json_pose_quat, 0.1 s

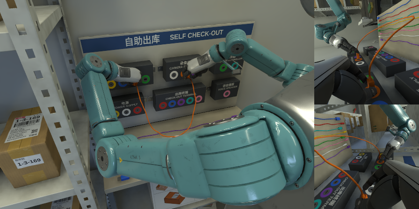R 578 4 278, 64 -6 -76, 10 100 0, 12, tips 16 28 124, 15 66 126, 7 43 74. L 636 228 280, 75 -30 -59, 33 94 -6, 0, tips 21 -39 122, 16 -62 126, 7 -45 63. Base. Camera -62 400 625, 78 -30 -54, -38 -93 -2
{"right": {"position": [0.578, 0.004, 0.278], "rotation": [0.344, 0.046, 0.938, -0.016], "gripper": 0.012, "thumb": [0.016, 0.028, 0.124], "index": [0.015, 0.066, 0.126], "middle": [0.007, 0.043, 0.074]}, "left": {"position": [0.636, 0.228, 0.280], "rotation": [0.440, 0.135, 0.882, -0.102], "gripper": 0.000, "thumb": [0.021, -0.039, 0.122], "index": [0.016, -0.062, 0.126], "middle": [0.007, -0.045, 0.063]}, "base": [0.000, 0.000, 0.000]}

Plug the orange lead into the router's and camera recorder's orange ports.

{"right": {"position": [0.582, 0.004, 0.275], "rotation": [0.342, 0.046, 0.938, -0.015], "index": [0.015, 0.067, 0.125]}, "left": {"position": [0.646, 0.226, 0.276], "rotation": [0.442, 0.130, 0.882, -0.102], "thumb": [0.020, -0.067, 0.109], "index": [0.023, -0.026, 0.107], "middle": [0.006, -0.045, 0.063]}}
